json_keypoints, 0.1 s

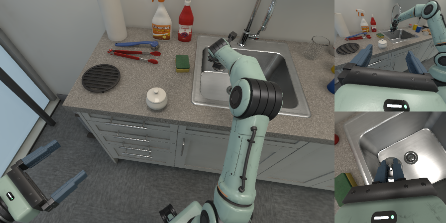R 404 -643 969, 31 -59 -75, -89 -46 -1, 19. L 263 62 1139, 23 -96 -13, -97 -22 -11, 94. Camera 13 -42 1554, 45 -33 -83, -59 -80 0
{"right": {"points": [367.3, -572.7, 1059.0, 421.7, -634.5, 969.4, 386.7, -652.4, 969.2]}, "left": {"points": [235.2, 177.4, 1154.8, 208.2, 49.3, 1132.4, 318.6, 74.4, 1145.5]}}

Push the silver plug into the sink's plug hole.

{"right": {"points": [363.5, -610.1, 1008.0, 399.6, -682.4, 918.7, 380.3, -689.3, 918.8]}, "left": {"points": [235.4, 177.4, 1154.8, 208.3, 49.3, 1132.3, 318.8, 74.4, 1145.4]}}
